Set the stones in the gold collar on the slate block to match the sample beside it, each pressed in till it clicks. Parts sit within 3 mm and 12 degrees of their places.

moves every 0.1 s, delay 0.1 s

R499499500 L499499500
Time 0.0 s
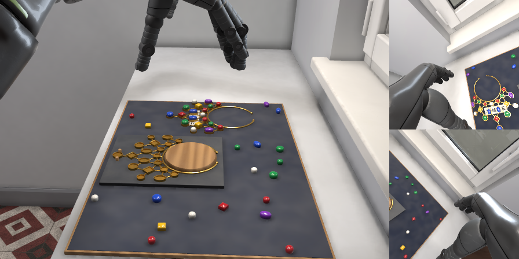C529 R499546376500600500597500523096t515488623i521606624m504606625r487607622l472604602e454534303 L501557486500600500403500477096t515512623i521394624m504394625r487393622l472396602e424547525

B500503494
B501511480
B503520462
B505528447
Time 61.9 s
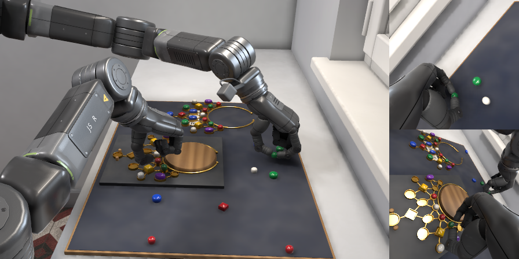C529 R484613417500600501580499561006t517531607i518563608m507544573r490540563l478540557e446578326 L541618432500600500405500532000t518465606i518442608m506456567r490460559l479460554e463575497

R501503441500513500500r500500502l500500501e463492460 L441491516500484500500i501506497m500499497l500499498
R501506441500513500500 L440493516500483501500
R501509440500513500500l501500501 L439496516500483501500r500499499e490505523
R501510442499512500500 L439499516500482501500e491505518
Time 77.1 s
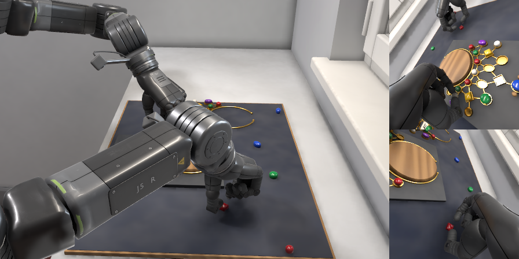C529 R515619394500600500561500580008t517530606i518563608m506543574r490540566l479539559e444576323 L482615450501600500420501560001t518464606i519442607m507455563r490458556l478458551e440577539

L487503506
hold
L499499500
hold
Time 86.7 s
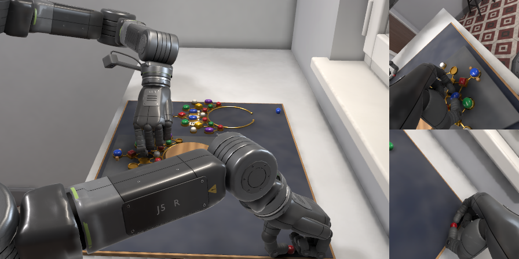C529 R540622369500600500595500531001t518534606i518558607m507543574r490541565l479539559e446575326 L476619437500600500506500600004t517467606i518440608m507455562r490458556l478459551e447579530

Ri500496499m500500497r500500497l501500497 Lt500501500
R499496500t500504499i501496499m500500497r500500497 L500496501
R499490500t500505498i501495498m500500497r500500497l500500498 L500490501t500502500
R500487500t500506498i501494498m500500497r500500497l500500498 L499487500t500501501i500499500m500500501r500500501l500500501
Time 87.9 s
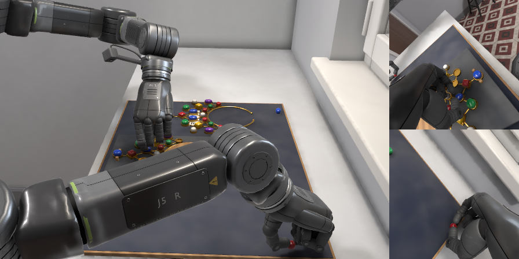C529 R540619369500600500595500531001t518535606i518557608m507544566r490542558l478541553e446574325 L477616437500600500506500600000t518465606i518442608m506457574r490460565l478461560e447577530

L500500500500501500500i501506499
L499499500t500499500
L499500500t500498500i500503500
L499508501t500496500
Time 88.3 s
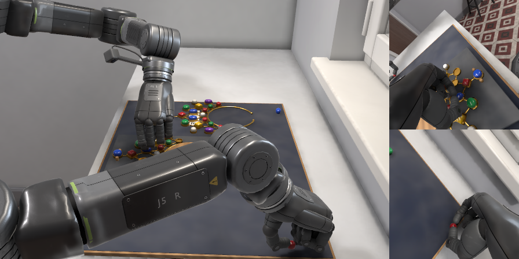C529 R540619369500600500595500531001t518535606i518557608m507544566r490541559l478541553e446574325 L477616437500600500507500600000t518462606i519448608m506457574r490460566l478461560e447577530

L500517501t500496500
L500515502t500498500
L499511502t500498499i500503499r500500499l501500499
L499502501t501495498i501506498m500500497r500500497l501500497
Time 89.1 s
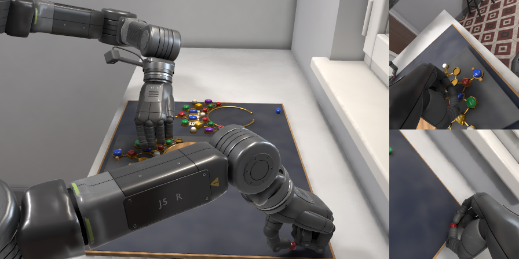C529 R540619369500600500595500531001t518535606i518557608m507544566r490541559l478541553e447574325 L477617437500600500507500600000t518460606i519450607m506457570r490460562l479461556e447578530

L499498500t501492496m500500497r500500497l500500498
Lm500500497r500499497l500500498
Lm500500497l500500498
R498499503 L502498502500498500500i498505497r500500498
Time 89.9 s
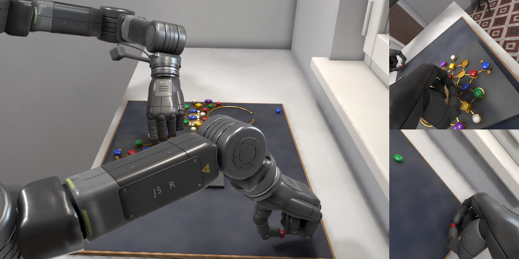C529 R536618375500600500596500530001t518535606i518557608m507544566r490541559l478541553e446574325 L484615442500600500493500600000t517462606i520447607m506457569r491461560l479460554e446577531

R466491558500503500500t500504498e508498511 L556496539500469499500t500506500m500500502e494491511
R467491558500504500500t500505498i501495498m500501499r500501499l500500499 L556496539500469499500i499497500m500500502r500500502l500500502e496494507
R466493558500504500500i501494497m500501498r500501498 L556498539500469499500r500500502e500495502
R467495557500504500500t501506497m500501498l500501498 L556499538500469500500l500500502e503496498
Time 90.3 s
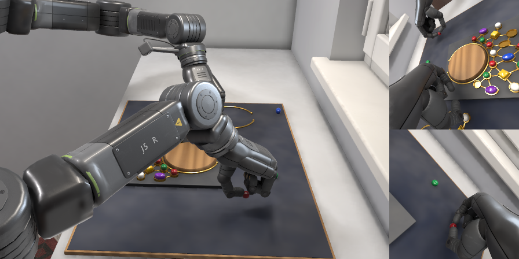C529 R523615397501600500597499525001t517535607i519557608m507544565r490542558l478541553e448574328 L506614457500600500454500589008t517469606i518437608m506457574r491460564l478461558e444573536

R467497557500503501500m500500498 L557500538500469499500e506496494
R466498558500503501500r499501499 L557502538500468499500t500499500
R465500558500503500500m500500499 L557505538501468499500
R466501557500504500500 L556506537501469499500
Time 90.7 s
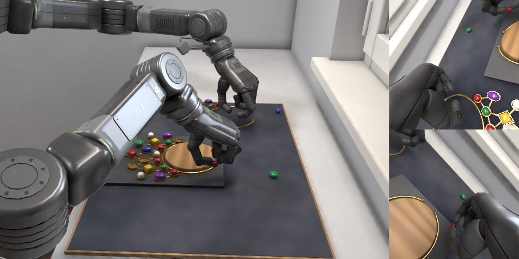C529 R510614419500600500598500520001t517535607i519557608m507545563r490543556l478542551e454575339 L527615472499600499422500563008t517469606i518436608m506457574r491460566l478460559e446572534

R466503556500504500500e513505546 L556506536501469499500
R468503555500503500500 L554506535501470499500
R472503546500502500500 L545506529501474499500
R479502534500502501500 L533505521501481499500
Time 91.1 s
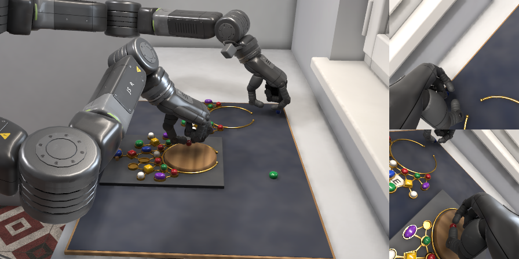C529 R497615441500600500599500516001t517535607i519557608m507545563r490543556l478542551e458578356 L549618487499600500404499527007t517469606i518436608m506457574r491460566l478460559e452571526

R488501518 L518502511501489499500
Rt501504498i501496498
Rt501503498i501497498m500500501r500499501l501499501
Rm500499502r500499502l501499502
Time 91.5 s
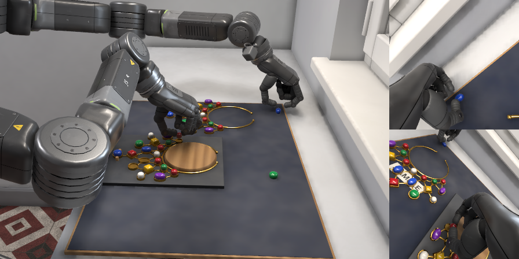C529 R493616448499600500599501514001t517535607i519557608m507545563r490543556l478542551e459579366 L555619492500600500401500514007t517469606i518436608m506457574r491460566l478460559e456571519

Ri500497498m500499503
Rr500500502 L499499499
hold
R499498498
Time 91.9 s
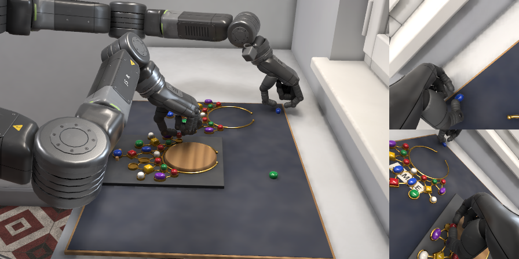C529 R493616448499600500599501514001t518534607i518557608m507544566r490542559l478541553e459579365 L555619492500600500401500514007t517469606i518436608m506457574r491460566l478460559e456571519

hold
hold
R499499499
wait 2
R499505501500500499500 L498504498500502500500
R499509502 L498508498500503500500
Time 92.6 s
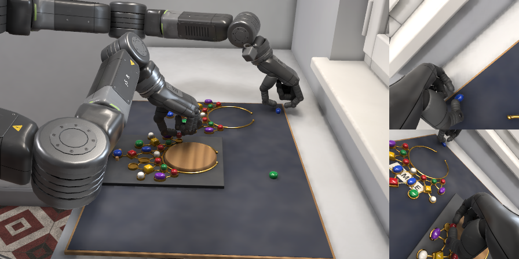C529 R493616447499600500599501515001t518534607i518557608m507544566r490542559l478541553e459579365 L555619492500600500401500514007t517469606i518436608m506457574r491460566l478460559e456571519

R499508501 L498508498500503500500
hold
hold
hold
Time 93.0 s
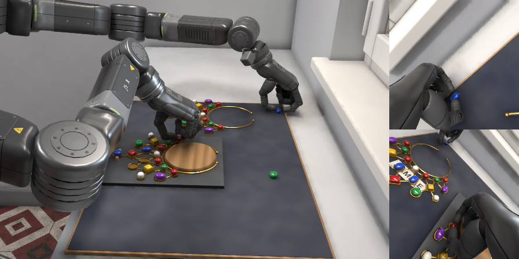C529 R493619448500600500599500515001t518534606i518557608m507544566r490542559l478541553e459580366 L555622491500600500402500517007t517469606i518436608m506457574r491460566l478460559e456572518

hold
hold
L499497498
hold
hold
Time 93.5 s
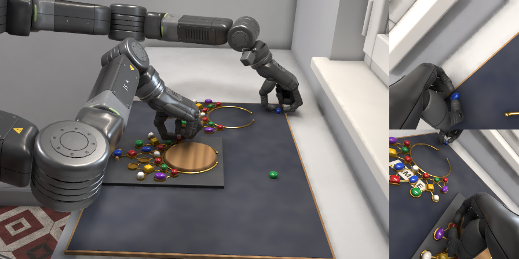C529 R493619448500600500599500515001t518534606i518557608m507544566r490542559l478541553e459580366 L555622491500600500402500517007t517469606i518436608m506457574r491460566l478460559e456572518

hold
R499500500t500503499i500498499m500500501l500500501 L498500500t500498500i500502500
Rt500501500i500499500l500500501 L498501500t500496500i500504500
Rt500499500i500501500m500500499l500500499 Li500504500
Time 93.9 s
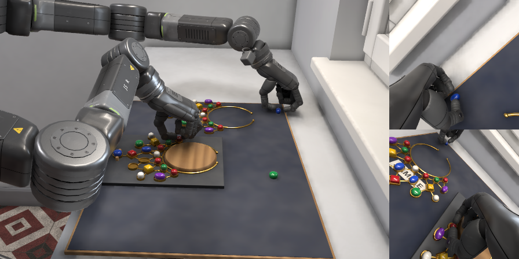C529 R493619448500600500599500515001t518534606i518557608m507544566r490542559l478541553e459580366 L555622491500600500402500517007t517468606i518436608m506457574r491460566l478460559e456572518

R500500499t500498500m500500499l500500499 Lt500497500i500505500
Rt500497501i500502500 Li500505500
R499498499t500497500i499503500 Lt500502499i500501499
R499490499t500497500 Lt501500498i501502497m500500499r500500499
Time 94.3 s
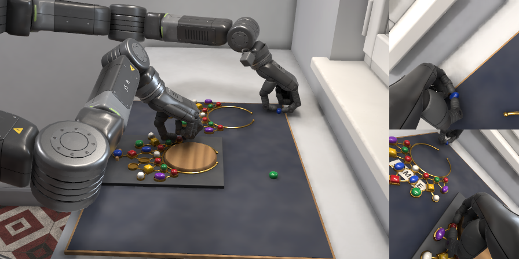C529 R493619448500600500599500515003t518533606i518558608m507544566r490542559l478541553e459581366 L555622491500600500402500517001t517465607i518441609m506457574r491460566l478460559e456572518

R501483498i500502500 L499498500t501497498i501504497m500500497r500500497l500500497
R511483491501499500500t500501500i500502500m500500503r500500502l500500502e503488493 L499492499t501495498i501505498l501500497
R524489483501498500500t500501500m500500506r500498503 L496486498500501500500t500494498m500500497r500500497
R537493475500496500500m500500506r500498504l501498503 L485486489500507500500i500505498m500500497r499500497l501499498e495494512
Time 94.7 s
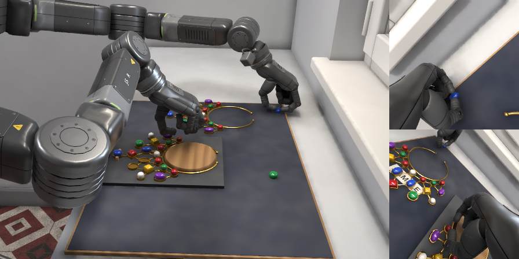C529 R495615447500600500599500515007t518530606i518561608m507544566r490542560l478541553e459578365 L555622491500600500402500517002t518466606i519442607m506456572r491460563l479460557e456572518

R543495471500495500500m500500505r500498503l501499504 L472490479500513500500i501506498m500500497l500500498
R546497468500495499500r500500502l501499503 L459492469500520500500m500500497r500500497l500500498
R546499468500495499500r500500502l501499502 L452491463500524500500t501494497m500500497r500499497l500500498
R547503468500495499500r500500502l500500501 L449491460500526500500m500500497l500499498
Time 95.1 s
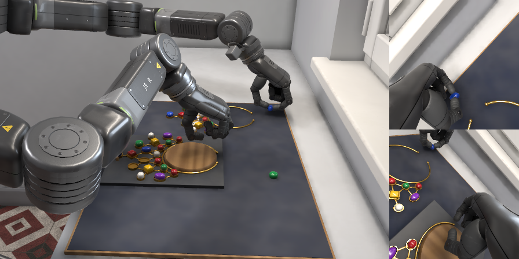C529 R511613437500600500598500521006t518531606i518562608m507543573r490540564l478540558e459575358 L547618485500600501405500532001t517465606i519442608m506456568r490460560l479460554e452571525

R547505468501495500500m499500501l500500501 L448492459500526501500
R546509469501495500500l500500501e501497498 L448494459500526501500i501507496m500500497r500499498l500499498e492501511
R544511470500496499500e502497502 L448494459499527501500
R537510475500497499500 L447495460499527501500
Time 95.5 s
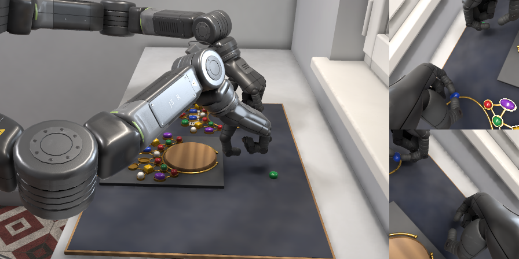C529 R529615426499600500596501527006t518531606i518562608m506543574r490540566l478539559e459574354 L528615469501600501421500561001t518465606i519442608m506456565r490459557l478459552e447572532

R527508481500497499500 L448496460500527501500m500499499r500499499
R514503490 L448498459500527501500
L448499458500527501500
L447500459500526501500
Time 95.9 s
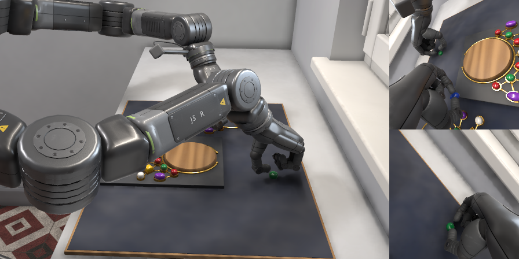C529 R541619418500600500595500531006t518531606i518562608m506543574r490540566l478539559e460574356 L506614452500600501451500587001t518465606i518442608m506455563r490458556l478459551e447574533

R499499499 L448500459500526500500e507504488
L448501460500527500500e509504485
L450500461499526501500e511505481
L458503468500521501500
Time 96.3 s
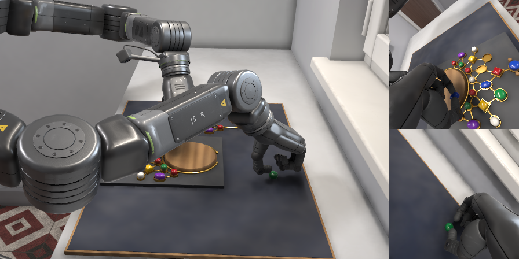C529 R541619418501600500595499531006t518531606i518562608m506543574r490540566l478539559e460573356 L489614438501600501480499598002t518465606i518442608m506455563r490458556l478459551e449575529

L469504476500515501500
L482503487500509500500
L492501494
hold
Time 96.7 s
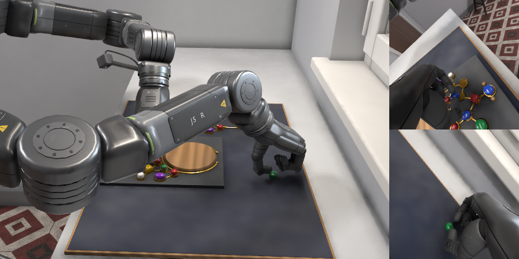C529 R541619418500600500595500531006t518531606i518562608m506543574r490540566l478539559e460573356 L476616428500600501502499600002t518465606i518442608m506455563r490458556l478459551e452577523

hold
L499499500
R499500500t500498500i500502500 L499502500500498501500
R499501501 L499507500499496501500
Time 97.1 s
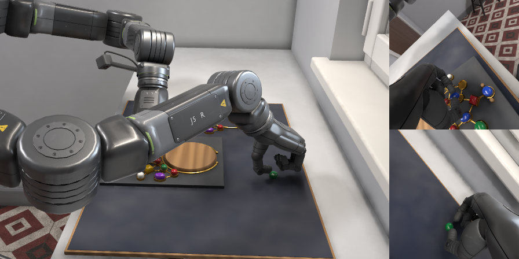C529 R541619418501600500595500531006t518531606i518563608m506543574r490540566l478539559e460573356 L476616428500600500503500600002t518465606i518442608m506455563r490458556l478459551e452578523

R499504501 L500508500
R499507501 L500505500500498500500
R499508500
hold
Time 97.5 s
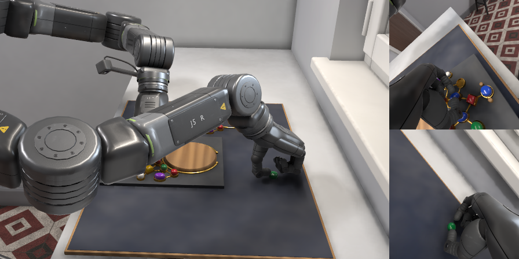C529 R541621419500600500595500531009t518529606i518564608m506543574r490540566l478539559e459574357 L476619428499600500499500600002t518465606i518442608m506455563r490458556l478459551e451579524

Lt500494498r499499500
L499498500
hold
hold
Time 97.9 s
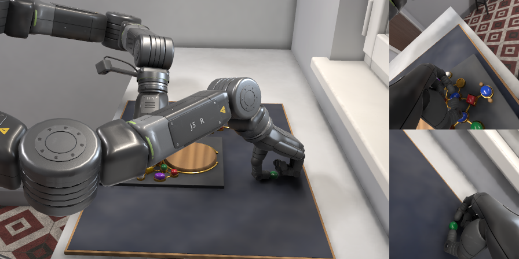C529 R541622419500600500595500531009t518529606i518564608m506543574r490540566l478539559e459575357 L476619428499600500499500600002t518465606i518442608m506455563r490457556l478459551e451579524

hold
R499498500 L499500500
hold
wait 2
Rt500503500i500497500 L500500500500500499500t500496499i501505497
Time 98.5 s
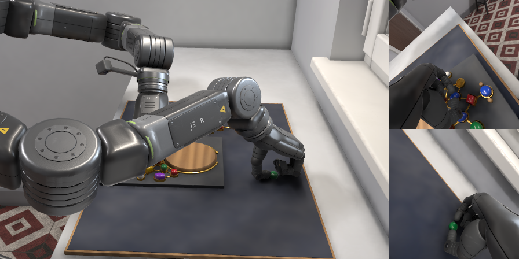C529 R541622419500600500595500531009t518529606i518564608m506543574r490540566l478539559e459575357 L476619428499600500499500600002t517465606i518442608m506455563r490457556l478459551e451579524

R499500500t500505500i500495500 Lt500499500i500502499
Ri500495500 L499500500t500501500i500499500
Ri501495500 Lt500501500
Rt500500499i500498499 Lt500503500i500498500
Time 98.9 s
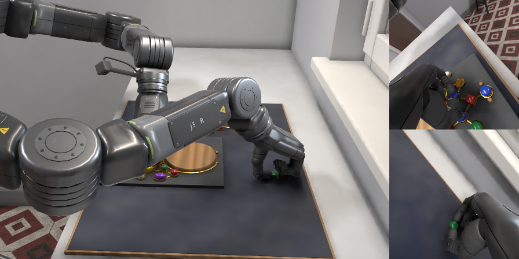C529 R541622419501600500595499531004t518533607i518561608m506543574r490540566l478539559e459575357 L476619428500600500499500600002t517466606i518441608m506455563r490457556l478459551e451579524

Rt500502498i500496497m500500498r500501498l501501498 L499498500t500504501i500497500
Rt501505497i501495496m501500497r500500497 L499491500t500504501
R498498499m501500497r500500497l501500497 L499483502t500503500
R498493499t500506498i501494498m500500497r500500497l500500498 L499481516t500501500i499498500m500501503r500501502l500501501
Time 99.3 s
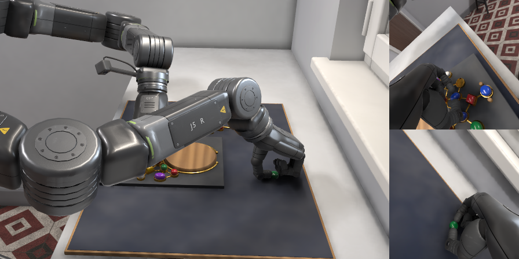C529 R541622419500600500595500531004t518533606i518560607m506543572r490540564l479540558e459575357 L476618428500600500499500600007t517469607i518439608m506455563r490457556l478459551e451579524

R496487499m500500497r500500497l500500498 L499484534t500499499m500501506r500500504l501503503
R484485501m500500497r500500497l500500498 L500487552t500499500i500500499m500500507r500501504l501502505
R469487502500501500500i501493497m500500497r500500497l501501498 L500488562m500500506r501503504l501501503e467487544
R454490503 L500491567m500500505r500502504l500500502e462486544
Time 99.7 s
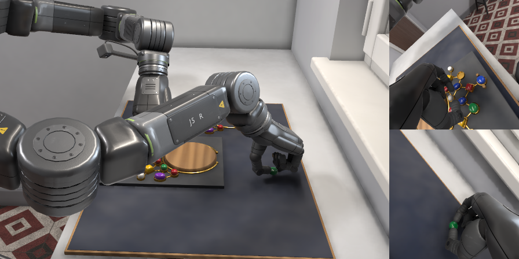C529 R538618419501600500595499531004t517533606i518560608m507544568r490540560l479540555e459574353 L476612443500600500499500600007t517469606i518437608m506456569r490458560l479461555e442574537

R446489502500502500500t501506497m500500497r500501497l500501498 L500494567m500500502r500501505l500500502
R441490502e491502472 L499500567m500500502
R440492503500502501500m500500497l500500498e491502477 L499503564m500500502l501500502
R440495503e492503481 L500505554l501500502
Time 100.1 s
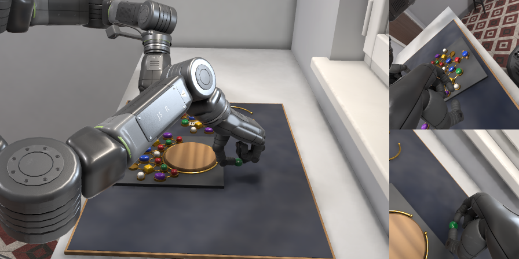C529 R520615420501600500596499529004t517533606i518560608m507544565r490541558l479541553e456575344 L476610465501600499499501600007t517469606i518437608m506456572r490460565l478461557e430571549

R440496503500502501500m500501498r500501499l500501499e492505485 L500504540
R439499502e493507488 L499503522
R440500502500502501500e494507492 Ll500500501
R440502503m500501500r499502499e495508497
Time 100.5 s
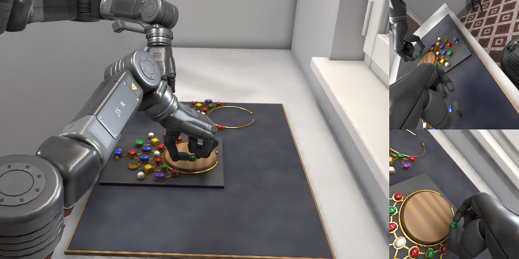C529 R498614421501600500596499527004t517533606i518560608m506544563r490541556l478542551e453577337 L476612482500600499499501600007t517469606i518437608m506457574r490460566l479461559e420569555

R442502503500502501500e497508501
R451504503
R463504502
R479503501
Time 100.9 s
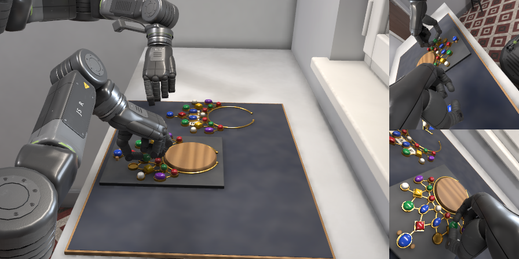C529 R476615421501600500597499525004t517533606i518560608m506545563r490543556l478542551e451580336 L476612483500600500499500600007t517469606i518437608m506457574r490460566l479461560e419568555

hold
hold
hold
hold
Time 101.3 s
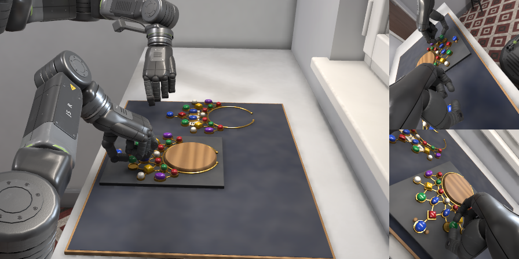C529 R471616422500600500597500525004t517533606i518560608m506545563r490543556l478542551e451582337 L476612483500600500499500600007t517469606i518437608m506457574r490460566l479461560e420568555

hold
R499505501
R498510502
hold
R499503500
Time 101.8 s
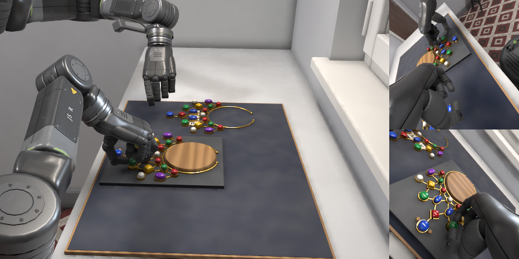C529 R471618422500600500597500525004t517533606i518560608m506545563r490543556l478542551e450583338 L476612483500600500499500600007t517469606i518437608m506457574r490460566l479461560e420568555

hold
hold
hold
hold
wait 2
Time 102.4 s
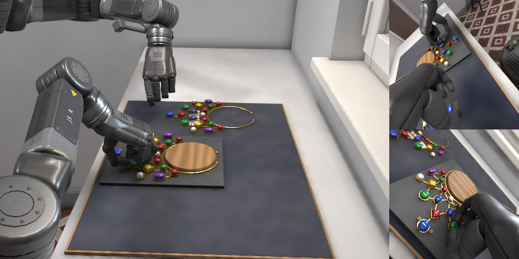C529 R471619423500600500597500525004t517533606i518560608m506545563r490543556l478542551e450584338 L476612483500600500499500600007t517469606i518437608m506457574r490460566l479461560e420568555

hold
R499500499t501503499i501497499
Rt499500500i500499500
Rt500499500i500501500
Rt500498500i500502500
Rt500497500i499503500
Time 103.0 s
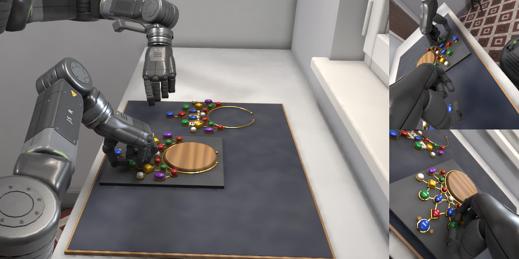C529 R471619423500600500597500525005t517532606i518560609m506545563r490543556l478542551e450584338 L476612483500600500499500600007t517469606i518437608m506457574r490460566l479461560e420568555

R500498499t500497500
R500491499t500499500i499502499m500499503r500498502l500499502
R499483499i500501499m500498507r500499504
R499484499m500498507r501497504l501498505
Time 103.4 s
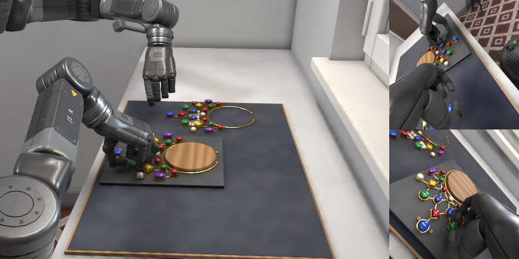C529 R471618422500600500597500525010t517529606i518563608m506545563r490543556l478542552e450583338 L476612483500600500499500600007t517469606i518437608m506457574r490460566l479461560e420568555

Rm500500507r500499506l500499504
Rm500500505r500499503l500500503
Rr500500502l500500502
Rr500500502
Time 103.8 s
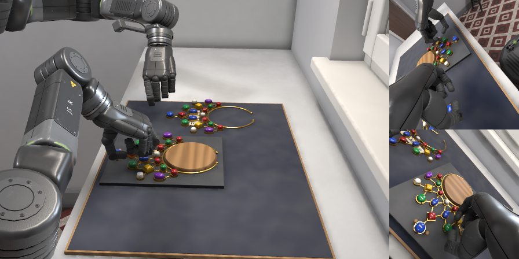C529 R471614422500600500597500525009t517530606i518564608m507543572r490540563l478540556e451582338 L476612483500600500499500600007t517469606i518437608m506457574r490460566l479461560e420568555

Rl501500502
Rr500500502
R504497505500501500500t500505500i500495500r500500502l501499502
R513495515500502500500
R523493527500504500500i500495500e515493530
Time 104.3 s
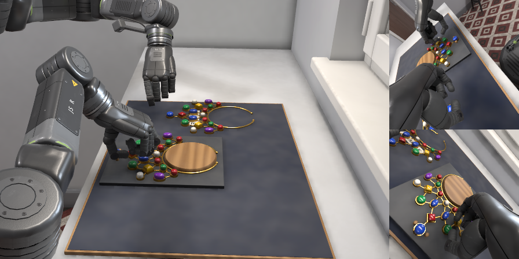C529 R472614424500600500597500524005t517532606i518562608m507543574r490540566l479539559e451582339 L476612482500600500499500600007t517469606i518437608m506457574r490460566l479461560e420568555

R531494535500505499500t500502500i500495500e517492538
R534497539500505499500i501495500e515493542
R535503539500505499500t500502500i501495500e512497543
R532506535501505500500t500502500i501495500
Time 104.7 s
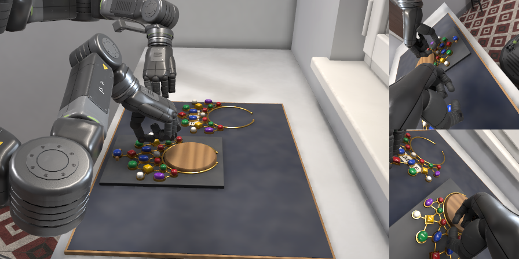C529 R484613437500600500598500518000t517535606i519556608m507543574r490540566l479539560e457579352 L476612483500600500499500600007t517469606i518437608m506457574r490460566l479461560e420568555

R525507528501504500500t500503500
R515510517t500503500
R505518507500501499500t500504500
R500520500t500504500
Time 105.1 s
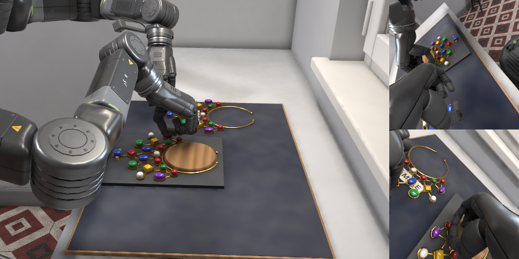C529 R493617447499600500599501514000t517538607i519552608m507543574r490540566l479539560e459579365 L476612483500600500499500600007t517469606i518437608m506457574r490460566l479461560e420568555

Rt500500499
R499505498t501503498i500497499r500500499l500500499
R500496499i500496499m500500498r500500497l500500498 L501500500
R496490497t501504499m500500497l500500497
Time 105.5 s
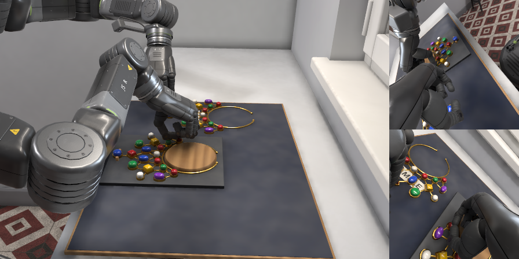C529 R493618448501600500599499513000t517538606i519551606m507543574r490540565l479539559e459581365 L476612483500600500499500600007t517469606i518437608m506457574r490460566l479461560e420569555

R490489494m500500497r500500497
R485492491i501497499m500500497r500501498l501501498
R484498490t501504498i501496498m500500497r500501498l501501498e499499490
R488505492t501505498i501495498m500500497r500501498l500501498
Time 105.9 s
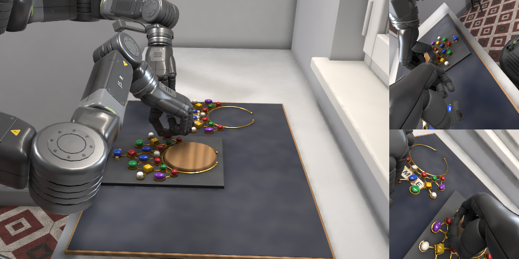C529 R489615446500600500599500514000t517539606i520550607m507543570r490540562l479540556e459580364 L476612483500600500499500600007t517469606i518437608m506457574r490460566l479461560e420569555

R493515495t501506497i501495497m500500497r500500497l500500498
R496517497500500500500t501507497i501494497m500500497r500500497l500500498
R498512498t501506498i500496498m500500497l500501498
R498505499t501507498i499495498m500501498r500501498l500501498
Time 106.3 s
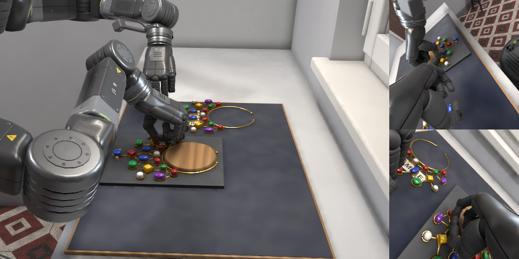C529 R487618444501600501599499513000t518540605i523549605m507543566r490541559l479540554e458582361 L476612483500600500499500600007t517469606i518437608m506457574r490460566l479461560e420568555

R499495500m500501498l500501498
R497490496t501507498i499494498r500501498
R493489491t501507497m500501499
R490492486m500501499r499501499
